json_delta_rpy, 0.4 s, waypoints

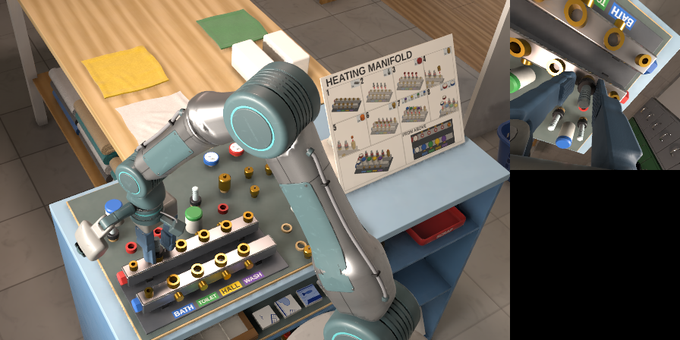R 469 203 79, 0 0 -100, -23 97 0, 32. Base. Camera -330 502 1172, 59 -40 -70, -52 -85 5

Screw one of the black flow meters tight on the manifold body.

{"arm": {"position": {"x": -8.6, "y": -6.4, "z": 0.0}, "rotation": {"roll": 0.4, "pitch": 0.1, "yaw": 47.8}}, "base": {"forward": -0.3, "left": -0.7, "turn_left": 0.0}}
